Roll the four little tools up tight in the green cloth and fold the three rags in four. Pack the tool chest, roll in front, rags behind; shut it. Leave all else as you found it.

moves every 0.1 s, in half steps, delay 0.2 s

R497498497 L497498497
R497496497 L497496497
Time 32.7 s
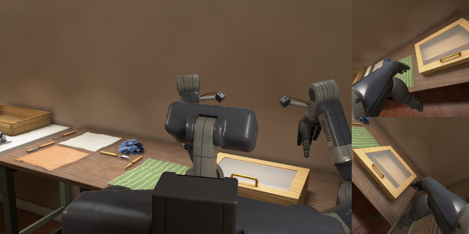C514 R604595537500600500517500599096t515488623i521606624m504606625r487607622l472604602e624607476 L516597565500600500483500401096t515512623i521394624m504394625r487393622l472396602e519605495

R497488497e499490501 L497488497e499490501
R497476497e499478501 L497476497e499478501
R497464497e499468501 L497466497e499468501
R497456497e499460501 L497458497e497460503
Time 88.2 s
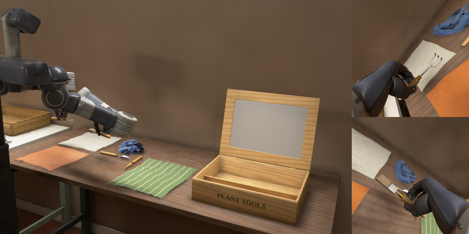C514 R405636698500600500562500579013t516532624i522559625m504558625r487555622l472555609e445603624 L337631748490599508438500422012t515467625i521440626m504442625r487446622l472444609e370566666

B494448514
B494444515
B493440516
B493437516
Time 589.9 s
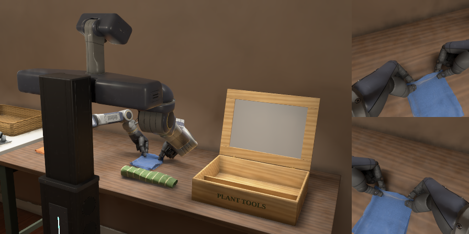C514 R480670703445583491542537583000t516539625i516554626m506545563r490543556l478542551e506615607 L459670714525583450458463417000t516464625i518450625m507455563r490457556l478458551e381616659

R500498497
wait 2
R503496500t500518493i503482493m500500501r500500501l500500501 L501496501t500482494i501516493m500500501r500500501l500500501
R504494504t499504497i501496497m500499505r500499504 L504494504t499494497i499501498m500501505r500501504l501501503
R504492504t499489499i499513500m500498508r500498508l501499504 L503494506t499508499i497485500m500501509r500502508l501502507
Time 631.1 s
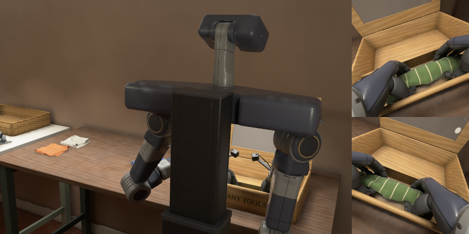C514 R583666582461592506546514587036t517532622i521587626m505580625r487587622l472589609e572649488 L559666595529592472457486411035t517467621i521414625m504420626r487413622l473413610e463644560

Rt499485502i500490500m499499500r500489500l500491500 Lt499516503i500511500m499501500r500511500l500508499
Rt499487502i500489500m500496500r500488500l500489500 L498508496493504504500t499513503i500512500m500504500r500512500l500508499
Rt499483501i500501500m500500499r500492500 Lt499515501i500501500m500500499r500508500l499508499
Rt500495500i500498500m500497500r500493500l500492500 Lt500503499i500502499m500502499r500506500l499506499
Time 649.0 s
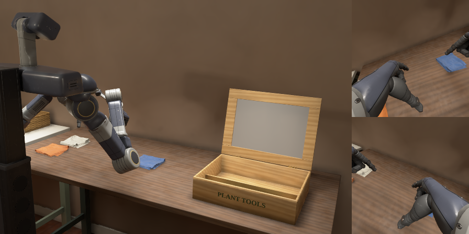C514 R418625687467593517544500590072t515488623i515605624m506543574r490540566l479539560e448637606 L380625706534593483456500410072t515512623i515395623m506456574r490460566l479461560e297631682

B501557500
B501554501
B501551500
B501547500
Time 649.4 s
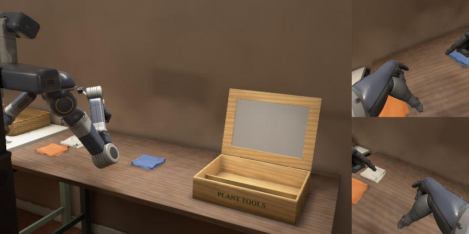C514 R395625699467593517544500590072t515488623i515605624m506543574r490540566l479539560e424637619 L357625718534593483456500410072t515512623i515395623m506456574r490460566l479461560e273631694

B500544500
B500540501
B501537500
B501533500
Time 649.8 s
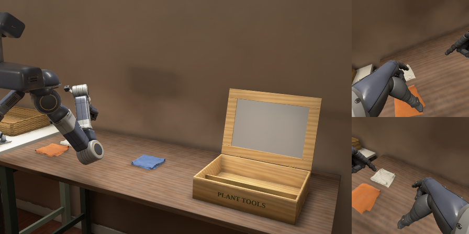C514 R377625708467593517544500590072t515488623i515605624m506543574r490540566l479539560e405637628 L339625727534593483456500410072t515512623i515395623m506456574r490460566l479461560e254631704

B500529500
B500525500
B501521500
B501516500
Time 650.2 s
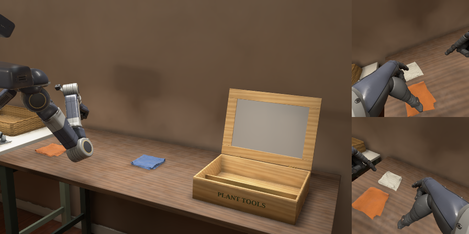C514 R365625714467593517544500590072t515488623i515605624m506543574r490540566l479539560e392637635 L328625733534592483456500410072t515512623i515395623m506456574r490460566l479461560e241631710

B500511500
B500507500
hold
hold
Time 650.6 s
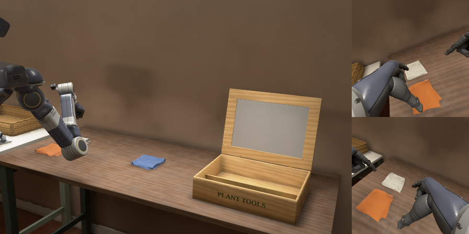C514 R359625717467593517544500590072t515488623i515605624m506543574r490540566l479539560e386637639 L321625737534592483456500410072t515512623i515395623m506456574r490460566l479461560e235631714

hold
hold
hold
hold
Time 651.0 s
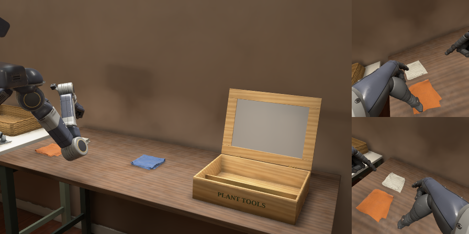C514 R359625717467593517544500590072t515488623i515605624m506543574r490540566l479539560e385637639 L321625736534593483456500410072t515512623i515395623m506456574r490460566l479461560e234631714

hold
hold
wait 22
R497502503500494500500t500502501i500498501 L497502497501506501500t500495502i500504502
R495506506500488497500t500510501i500490501 L494508497503512500500t500486502i500516502
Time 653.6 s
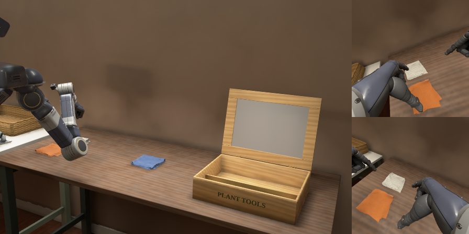C514 R359625717467593517544500590072t515488623i515605624m506543574r490540566l479539560e385637639 L321625736534593483456500410072t515512623i515395623m506456574r490460566l479461560e234631714

R492510512501484496500t500512501i500489501 L491512497504518501500t500486501i500517501
R489512515501480496500t500513501i500487501 L490514496506522500500t500490500i500513500
R488516516501474496500i500487500 L489518495507526501500t500492499i500511500
R488516519500472494500i500487500 L487520493507528501500t500488500i500513500
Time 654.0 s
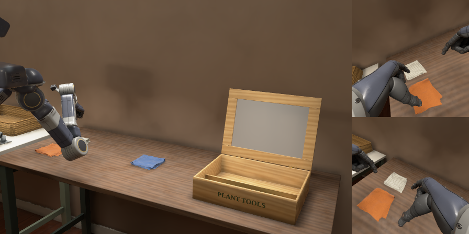C514 R358626719467593515539499592064t515492624i515598625m506543574r490540566l479539560e385637639 L320626736533593483451501413057t515503625i515405626m506456574r490460566l479461560e232632712

R488516519500472494500t500503498i500489500 L489518495507528501500t500488500i500512500
R485516519501472496500t500508499i500488500 L487518496507528501500t500488500i500512500
R485518519501472496500t500510500i500488500 L487520496506528503500t500491500i500505500
R486516517500474494500t500511500i500495500 L486520495506530503500t500491500i500505500e483498489
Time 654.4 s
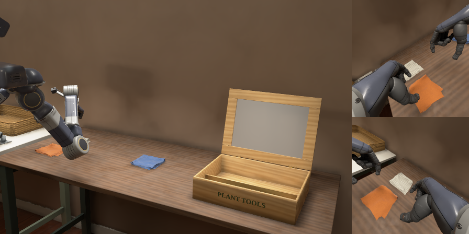C514 R355630723469595507518498598043t515504625i515581625m506543574r490540566l479539560e386636640 L317631736528594481432505426033t515488625i515423625m506456574r490460566l479461560e228634707

R488516519500474494500t500511500i500496500 L486520495507530501500t500499499i500505499l500500499e483498489
R485516519501472496500t500510500 L487520496507528501500t501495499i501510498m500500498r500499498l500500498
R485516519501472496500t500499500i500497500l500500499 L489520495509528503500t501500500i500501500m500500501r500499500l500500499
R488516519501472496500t500503499i500492498m500500499r500501499l500500498 L487518493509528503500t500495500i500502500m501500500r500500499
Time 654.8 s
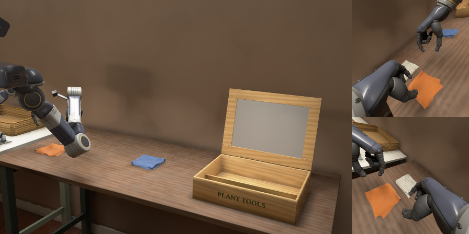C514 R352634727472596501497498600026t515517624i515571626m506543574r490540566l479539560e388634643 L314635735522596480418507443019t515478624i515430625m506456574r490460566l479461560e225635703

R488516519501472496500t500501500i500499500m500501500r500501500l501500500 L487518493507528501500t500499500i499496501m500500501r500500501l500500501
R486516517500474494500t500507499i500496499l501500500 L487520496506530503500t500497500i500502500
R484516518500474494500t500502501i500503501m500500501r500500501 L489520495506530503500t500501500i500498500r500500501
R484518518501472496500t500502500i500499500e506480525 L490520493507528501500t500501500
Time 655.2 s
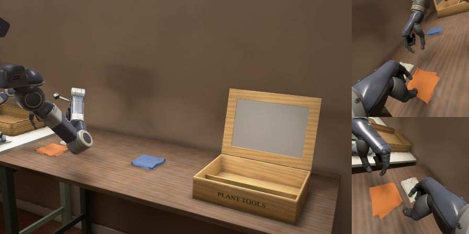C514 R350638732475597495475498597019t515521624i515565625m506543573r490540565l478539559e389631647 L311640734517597482408509462015t515475624i515434625m507457574r490460565l478461559e223635702

R481520518503472494500i500503500 L491520495510526501500
R475520518503474491500t500501500 L494520495513526498500
R469522518504474490500 L496520493516526498500
R465522517505474489500 L498522493517524497500e494504489
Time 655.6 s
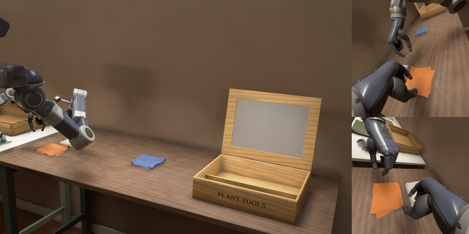C514 R346642736481598491456500590016t515524624i516567625m506543574r490540566l479539559e390628653 L309645734512598484402509484016t515476624i516432625m506456574r490460566l478461560e222634702

R464524515505476489500 L500522492518522495500e495504487
R461526515505476489500 L500522492518522495500
R460526517507476490500 L501522493518524495500
R460524517507476487500 L500522494517524494500
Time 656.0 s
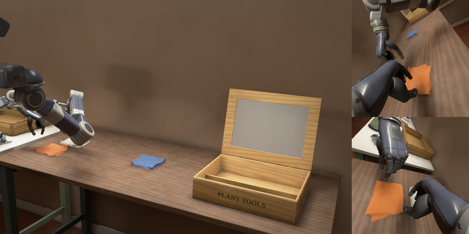C514 R339647740491599491439502579017t515525624i516569625m506543574r490540566l479539559e388625659 L308650733512599494401513503017t515476624i516432625m506456574r490460566l478461560e221635699

R461526515507476487500 L501522493517524494500
R461526515505476489500 L501522493518522495500
R461526515505474489500 L500522492518522495500
R461524515508476488500 L498522493517522497500
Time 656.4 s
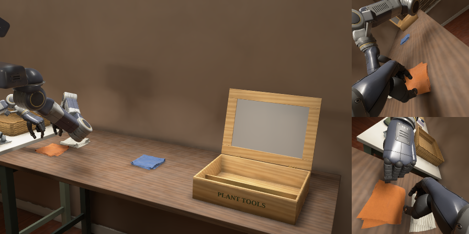C514 R331653745502600494426505567017t515525624i516569625m506543574r490540566l479539559e384622666 L309655733517598505404515523017t515476624i516432625m506456574r490460566l478461560e221637695

R465522514507478490500 L500520494516522498500
R469520512505480491500 L500516494514518497500
R476514508504486493500 L500512494511514497500
R483510503501490496500 L501508496507510498500
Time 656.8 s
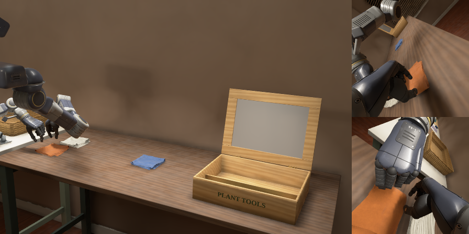C514 R323659749511599499416510553017t515525624i516569625m506543574r490540566l479539559e378620672 L309659732521597514410514540017t515476624i516432625m506456574r490460566l478461560e220638692

R493504502501494499500 L501504496
hold
hold
hold
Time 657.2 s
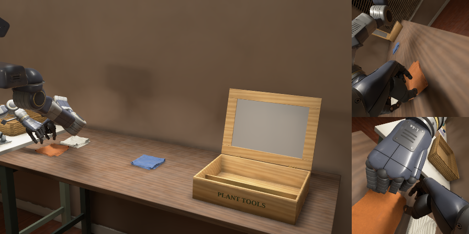C514 R319662751515599502412512546017t515525624i516569625m506543574r490540566l479539559e375618675 L309661732524595518413513548017t515476624i516432625m506456574r490460566l478461560e220639691

R501502496t500499500i499501501 L500502497t500501500i500498500
R501508496 L500508497501500499500
R500514497 L501514499i499499500
R500518497e500500500 L501516499
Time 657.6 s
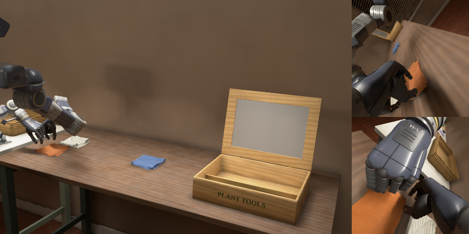C514 R320662751515599502412512545017t515525624i515569625m506543574r490540566l479539559e375619675 L309662731524595518413513548017t515476624i516431625m506456574r490460566l478461560e220639691

R501520496500500497500 L503520497499500499500
R503520497 L503522497
R501520496 L501522496
R501520496 L500520497500502500500
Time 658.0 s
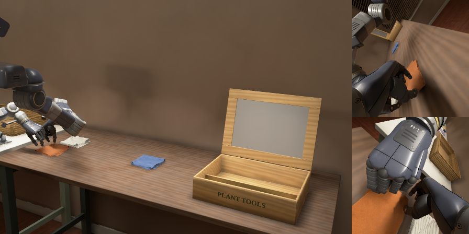C514 R320665751515599502412513545018t515524624i515570626m506543574r490540566l479539559e375619675 L309666732525595518413514548018t515476624i515430625m506456574r490460566l478461560e221640688

R500518497 L501518499499502499500
R500516497 L503516497
R500512497 L503512497
R501508496499502499500 L500508497501500499500
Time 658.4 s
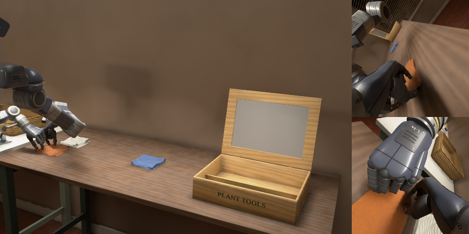C514 R320670750516599502412513545018t515524624i515570626m506543574r490540566l479539559e374621674 L309670732526595517414515549018t515476624i515430625m506456574r490460566l478461560e222641687

hold
hold
Ri501500499 Lt501500501
hold
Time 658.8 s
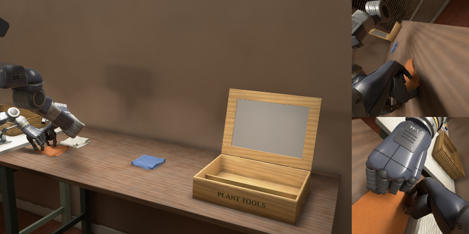C514 R320671750516599502412514546018t515524624i514570626m506543574r490540566l479539559e374621674 L309672731527595517414516549018t514476624i515430625m506456574r490460566l478461560e223642685

Rt500505500i501494500 Lt501498501i500503500
R501504496498500496500i500497500 L503506500497500497500t501496500i500504500
R504504496497500494500t500505500i500496500 L504506498497502494500t501495500e497498503
R507504496496500493500t500505500i500495500 L506506497496502493500t501495500i500504500
R507504496494500492500t500504500i500496500 L506506497496502493500i500504500
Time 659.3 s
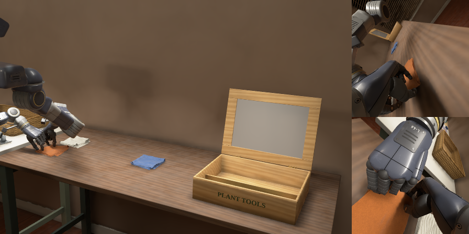C514 R319672750517598501413515546013t515528624i515567625m506543574r490540566l479539559e374621674 L310671731528595516414517548015t514474624i515433625m506457574r490460566l478461560e223642685

R508506494495500490500t500504500i501495500 L507506496496502493500t502495500i500504500
R508506494497500492500t500505500i501495500 L507506496496502493500i500504500
R508506494497502492500 L507506496496504493500t502496500i500504500
R508506494494502492500t500505500i500496500 L507506496496504493500t502496500i500504500
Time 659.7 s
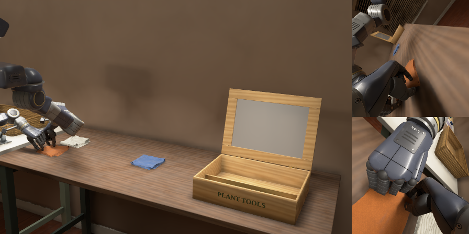C514 R320672750522597499413520546006t515533625i515563625m506543574r490540566l479539559e373619676 L310672731533594514416522549008t512470624i515437625m506457574r490460566l478461560e222642685

R508506494494500492500t500505500i500496500 L507506496496502493500t503496500i501505500
R507504496495500490500t499505500i500496501 L505506494496502493500t503497500i501505500
R508504494497500492500t500505500i501496501 L505506494497502494500t503497500i501505500
R508504494496502493500t500506500i501495500 L505504494497502494500t502497501i500505500
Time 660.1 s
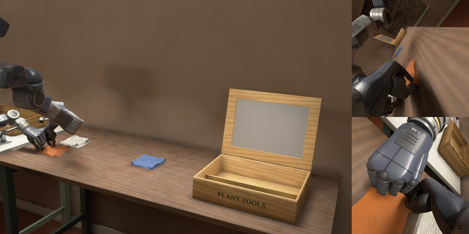C514 R321672749527596496415526546000t515538625i516557625m506543574r490540566l479539559e372618677 L311672731537592511418527550000t513465624i516442625m506457574r490460566l478461560e223642685

R507506496497502494500t500507500i501493499 L504504496i500505500
Rt500507499i501493498 Lt502497500i500506499
Rt501507497 Lt502495500i501507498
Rt501516495i502485495m500500498r500500498l500500498
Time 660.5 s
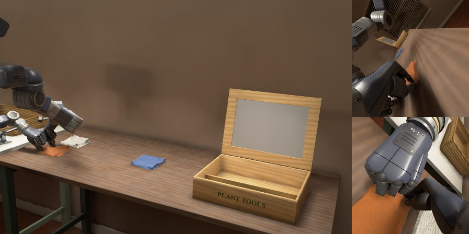C514 R322672749531595494416530546000t515540626i516555626m506543574r490540566l479539559e371617678 L312672730540591509419531551000t513462624i516446626m506457574r490460566l478461560e224643684

Rt502522492i504479492m500500497r500500497 Lt503496499
Rt502524491i504478491m500500497l501500497 Lt503489496i502514495m500500498r500500498l501499498
Rm500500497r500500497 Lt504483493i504520492m500500497r500500497
Rm500500497r500500497l501501497 Lt504482493i504521491m500500497l501500497
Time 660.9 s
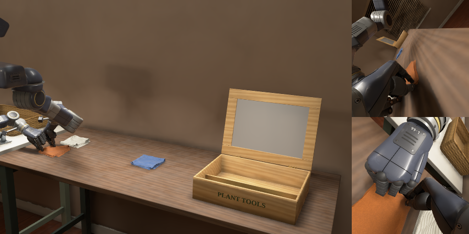C514 R322672749531595494416530546000t515540626i516554626m506543572r490540564l479539558e371617678 L312672730540591509419531551000t512461625i516446626m506456574r490460566l478461560e224643684

Rm500500497 Lm500500497r500500497l501500497
Rm500500497r500500497l500500498 Lm500500497r500500497
Rm500500497l500500498 Lm500500497r500500497l500500498
Rm500500497r500501497l500500498 Lm500500497r500500497l500500498
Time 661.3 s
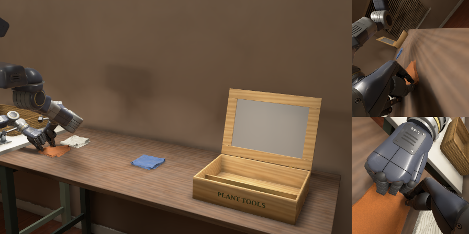C514 R322672749531595494416530546000t515540626i516553626m506544568r490540561l479540555e371617678 L312672730540591509419531550000t512461624i516447626m506456570r490460562l479461556e224643684

Rm500500497l500501498 Lm500500497l500500498
R507500496500500500500r500501498 L503500497m500500497r500499497l500499498
R508494494m500501498r500501498l500501499 L506494497500500503500m500500497l500499498
R508484494502500504500l500501499 L507484496502500504500
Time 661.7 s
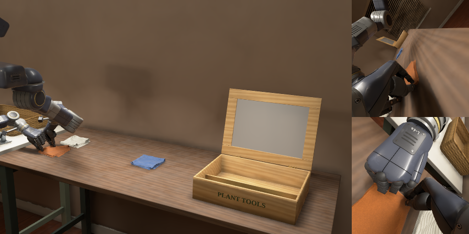C514 R322672749531595494416530546000t515540626i516554626m506544565r490541558l479540552e371617678 L312672730540591509419531550000t513461624i516447626m506456566r490460559l479460554e224643684

R505476494503498506500m500501499r500501499 L505476494503498506500t504484494i503518493m500499498r499499498l500499499
R505474494503498506500r500502499 L507474493503498506500t503489497i502513496l500499499
R505472494503500506500 L507472493503498506500t503491497i501511496r500499499
R508472494503500506500 L505472494503498506500r500499500
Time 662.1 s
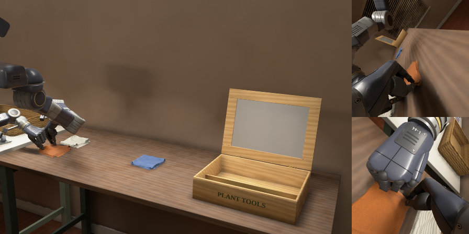C514 R323668748528596495415527545000t515540626i517553626m506545563r490542556l478542551e373617677 L313668730537592510418527550000t514461625i518448626m506456563r490459557l478459552e224642685

R508474494502500504500 L507472496503498506500t503489497i502511496
R505476494502500504500e514492500 L507476496503498506500t503488497m500500501
R506478497502500504500 L505478494503498506500
R506482497502500504500 L504484496
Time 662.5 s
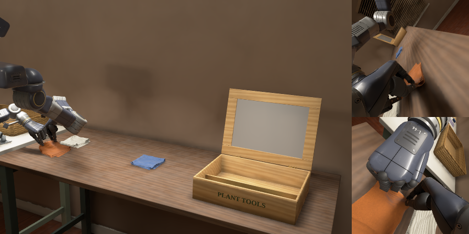C514 R325663748525597497414523546000t515540626i517553626m506545563r490543556l478542551e376617676 L315663729533593513416523550000t513463625i518450625m506455563r490458556l478459551e223641689

R503488497 L503490497501500501500t502487496
R501494496 L503494497
hold
R501498499 Lt503487496
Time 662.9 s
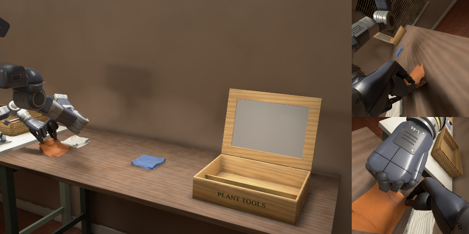C514 R325660748523597498414521546000t515540626i517553626m506545563r490543556l478542551e378616675 L315660729531594514415520549000t513463625i518451625m506455564r490458556l478459551e223640692

hold
L500500497
L500502497t502492498i499503499m500501502r500501502l500501501
L501506496t502502499i497491501m500501507r500502506l501502505
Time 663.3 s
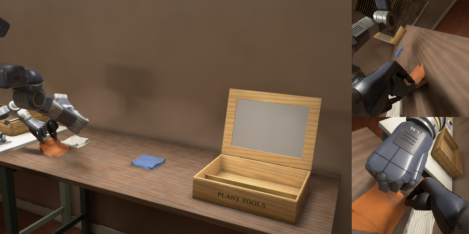C514 R325660748523597498414521546000t515540626i517553626m506545563r490543556l478542551e378616675 L315660729531594514415520549000t513463625i518451625m506455564r490458556l478459551e223640692

L501508496t502509499i497482501m500501509r500501505l501502507
L501508496500500497500t503510499i498484499m500501507r500501503
L501508496i499487499m500500504r500500502l500500504
L503508497i499495499r500500502l500500502
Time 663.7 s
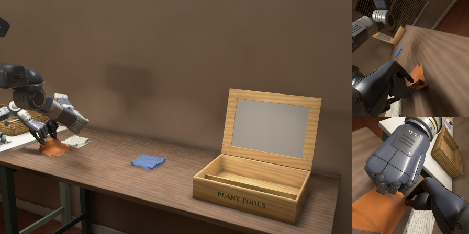C514 R325660748523597498414521546000t515540626i517553626m506545563r490543556l478542551e378616675 L315661729531594514415520549000t514465624i516444627m506457570r490459561l479461556e223640691

L503508497499502499500t500501500r500500502
L501508496r500500502
L501508496r500500502
L501508496r500500502
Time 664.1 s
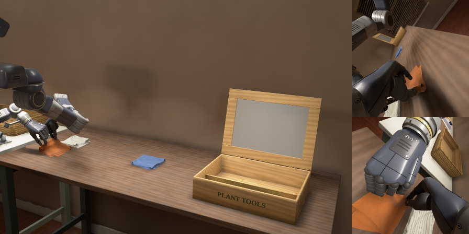C514 R325660748523597498414521546000t515540626i517553626m506545563r490543556l478542551e378616675 L316663728533594513416522550013t515473624i515433625m506457574r490460564l479461559e223641689

hold
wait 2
Lt500496500i501504500
hold
Lt500496500i500504500
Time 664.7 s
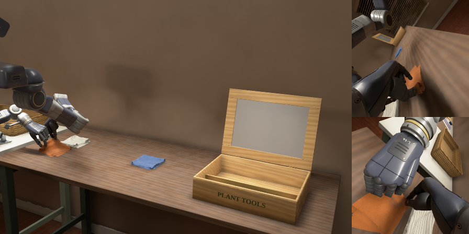C514 R325660748523597498414521546000t515540626i517553626m506545563r490543556l478542551e378616675 L316664728533594513416523550013t515473624i515433625m506457574r490460566l479461559e224641688

Lt500496500i500504500
Li500504500
Lt499497500i500504500
Lt499497500i500504500
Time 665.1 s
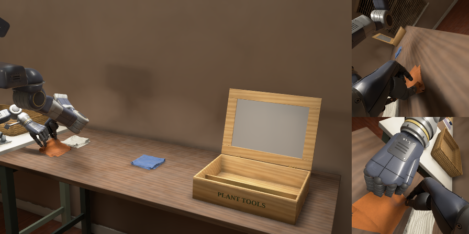C514 R325660748523597498414521546000t515540626i517553626m506545563r490543556l478542551e378616675 L316664728533594513416523550007t515469624i515438625m506457574r490460566l479461559e224641688

Lt500496500i501504500
Lt500496500i500504500
Lt500496500i500504500
Lt500496500i500505500
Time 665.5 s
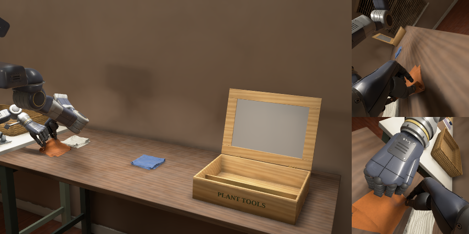C514 R325660748523597498414521546000t515540626i517553626m506545563r490543556l478542551e378616675 L316664728533594513416522550000t515465624i516443625m506457574r490460566l479461559e224641689

Lt500496500i501505500
Lt500496500i501505499
Lt500496500i501506498
Lt500494500
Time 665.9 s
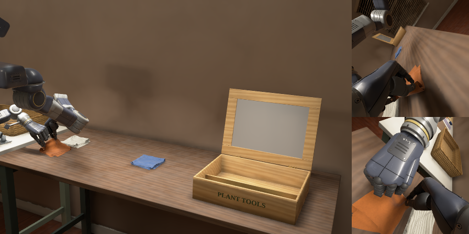C514 R325660748523597498414521546000t515540626i517553626m506545563r490543556l478542551e378616675 L316664728533594513416522550000t515460624i516447626m506457574r490460566l479461559e224641689

Lt500493499
Lt500491499
Lt501490496i501509497r500500499
Lt502482494i503515494m500500497r500500497l500500497
